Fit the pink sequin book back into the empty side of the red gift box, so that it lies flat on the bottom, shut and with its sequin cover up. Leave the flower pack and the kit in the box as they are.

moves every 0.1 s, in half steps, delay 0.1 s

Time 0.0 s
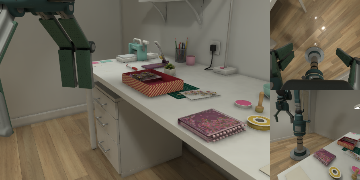C519 R467532329500600500472500404164e356353362

hold
R511502510500506500500
R524506526500514500500
R542512543500524500500
R554516555500532498500
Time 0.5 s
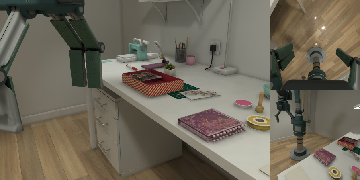C519 R474534336500600500458500409164e361354362

R562518560502536498500
R562518562502536498500
R563518562502536498500
R562518562503536496500
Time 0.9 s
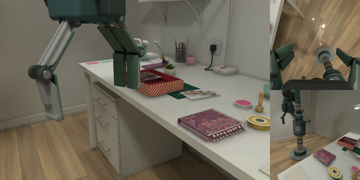C519 R487538350500600499434499425164e373358365

R562518560503536496500
R560518560505538497500
R562520560505538497500
R560520560503536496500
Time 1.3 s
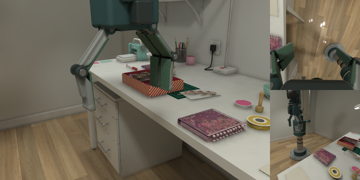C519 R499542361501600499417500444164e384362368

R560520560503536496500
R558520557503536496500
R558520555503536496500
R556522557503536496500
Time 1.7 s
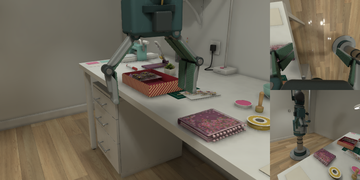C519 R512546375502600499405501469164e395368373

R556522555503536496500
R556522555503536496500
R555522553503536496500
R553522552503536496500
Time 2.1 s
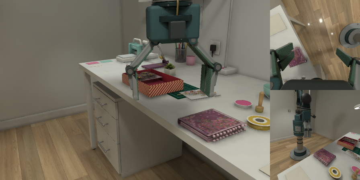C519 R525552388502600498400502501164e405375379

R553524550503536496500
R553526550503536496500
R551526550502538498500
R549526550502538498500
